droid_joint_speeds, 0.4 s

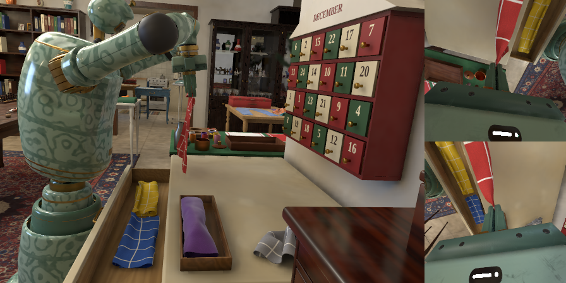R joints 127 37 -85 115 148 -121 31, 468 -132 1054, 14 0 -99, 99 0 14, 3. L joints 129 30 -87 113 146 -115 32, 464 91 1052, 14 -1 -99, -99 1 -14, 3. Torso joints 224. Base. Camera 413 -1162 1118, 12 97 -21, 99 -11 6

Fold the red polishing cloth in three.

[0.00, 0.00, 0.00, 0.00, 0.00, 0.00, 0.00, 0.96, 0.01, -0.01, 0.00, -0.01, 0.02, -0.01, -0.01, 1.00, 0.000, 0.000, 0.000, 0.000]
